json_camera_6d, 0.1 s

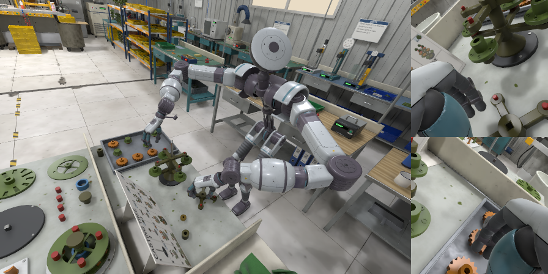R -340 33 1236, -12 82 57, -70 33 -63, 34, tips 22 30 152, 34 85 154, 9 85 154. L -21 304 996, -12 81 57, 99 17 -3, 51, tips 21 -22 153, 34 -93 155, 9 -94 154. Base. Camera 1643, 12 -81 -57
{"right": {"position": [-0.340, 0.033, 1.236], "rotation": [0.701, 0.474, -0.533, -0.703, 0.332, -0.629], "gripper": 0.034, "thumb": [0.022, 0.030, 0.152], "index": [0.034, 0.085, 0.154], "middle": [0.009, 0.085, 0.154]}, "left": {"position": [-0.021, 0.304, 0.996], "rotation": [0.118, -0.563, 0.818, 0.985, 0.168, -0.026], "gripper": 0.051, "thumb": [0.021, -0.022, 0.153], "index": [0.034, -0.093, 0.155], "middle": [0.009, -0.094, 0.154]}, "base": [0.000, 0.000, 0.000]}

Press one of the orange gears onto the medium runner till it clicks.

{"right": {"position": [-0.354, 0.034, 1.256], "rotation": [0.700, 0.474, -0.534, -0.703, 0.329, -0.630], "gripper": 0.034, "thumb": [0.022, 0.030, 0.153], "index": [0.034, 0.085, 0.154], "middle": [0.009, 0.085, 0.154]}, "left": {"position": [-0.021, 0.304, 0.996], "rotation": [0.118, -0.563, 0.818, 0.985, 0.168, -0.026], "gripper": 0.051, "thumb": [0.021, -0.022, 0.153], "index": [0.034, -0.094, 0.154], "middle": [0.009, -0.095, 0.154]}, "base": [0.000, 0.000, 0.000]}
